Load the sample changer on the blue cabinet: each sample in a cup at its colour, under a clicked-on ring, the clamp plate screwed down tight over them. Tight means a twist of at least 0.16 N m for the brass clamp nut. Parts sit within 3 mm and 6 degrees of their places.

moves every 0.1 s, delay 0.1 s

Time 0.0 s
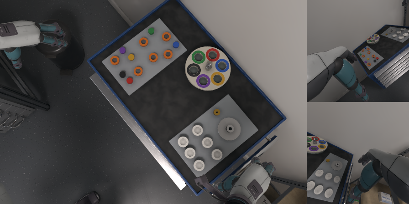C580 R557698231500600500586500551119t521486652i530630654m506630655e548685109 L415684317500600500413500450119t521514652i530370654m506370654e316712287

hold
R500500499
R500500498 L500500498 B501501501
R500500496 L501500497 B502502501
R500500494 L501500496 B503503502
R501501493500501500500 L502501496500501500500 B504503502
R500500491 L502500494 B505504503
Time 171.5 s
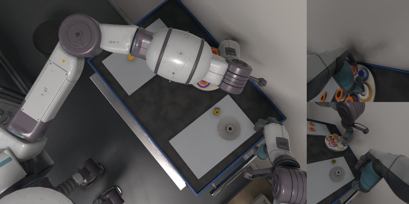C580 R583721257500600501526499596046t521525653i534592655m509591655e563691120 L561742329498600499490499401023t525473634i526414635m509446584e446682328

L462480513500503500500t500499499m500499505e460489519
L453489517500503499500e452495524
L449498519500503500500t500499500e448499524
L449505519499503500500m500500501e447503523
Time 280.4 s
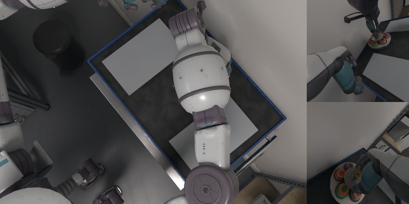C580 R548734326501600500587499451057t519515653i534593655m509593654e533673226 L488722373500600500400500492025t524473633i525410635m509446593e355695348

R500499501
R500497500
R500496500
R500492500
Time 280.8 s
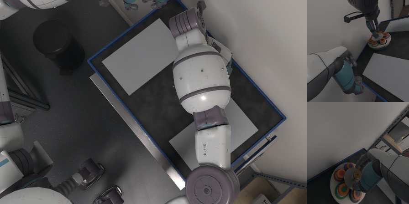C580 R548734326501600500587500451050t521523653i534593655m509593654e534672225 L488722373500600500400500493025t524473633i525410635m509446593e356695348

R500486500500499500500
R499473498500496500500e497484493
R498462494500492500500e499477486
R494454485500487500500e504470474
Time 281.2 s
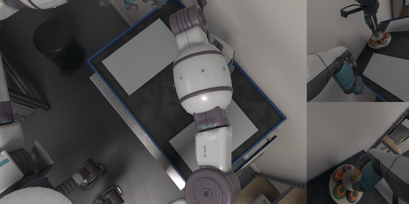C580 R548726326501600500589499455050t521523653i534593655m509593654e533669224 L488722373500600500400500493025t524473633i525410635m509446593e356695348

R491454475500483500500e511469462
R488461465500481500500e517472452
R486470458500481501500e520478447
R484478455499482501500e520484447
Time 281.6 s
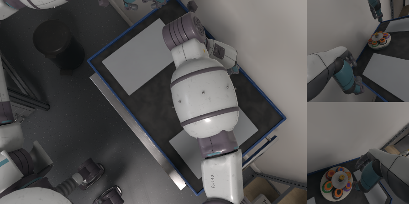C580 R545710317501600500597499474050t521523653i534593655m509593654e536657210 L488722373500600500400500493025t524473633i525410635m509446593e356695348

R484482456499484501500e518488449
R486487462499487501500e514491457
R489491469499490501500
R492497480
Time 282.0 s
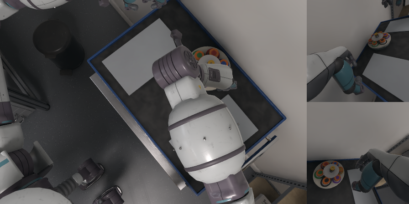C580 R538701298502600500600499499050t521523653i534593655m509593654e544651189 L488722373500600500400500493025t524473633i525410635m509446593e356695348

R496502489499498501500
R498504496
R499504499500500501500
R500502500
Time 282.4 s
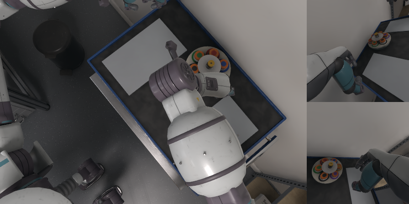C580 R536701293501600500600499503050t521523653i534593655m509593654e546651183 L488722373500600500400500493025t524473633i525410635m509446593e356695348

hold
hold
hold
hold
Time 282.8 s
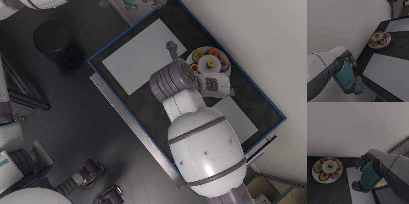C580 R536702293500600500600500502050t521523653i534593655m509593654e546651183 L488722373500600500400500493025t524473633i525410635m509446593e356695348

hold
hold
hold
hold
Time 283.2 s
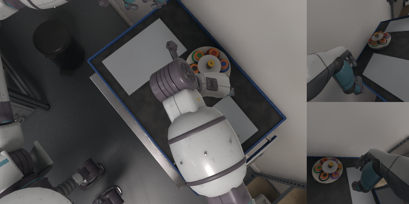C580 R536702293500600500600500502050t521523653i534593655m509593654e546651183 L488722373500600500400500493025t524473633i525410635m509446593e356695348

hold
hold
hold
hold
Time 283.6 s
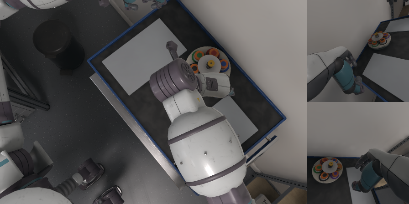C580 R536702293500600500600500502050t521523653i534593655m509593654e546651183 L488722373500600500400500493025t524473633i525410635m509446593e356695348

done
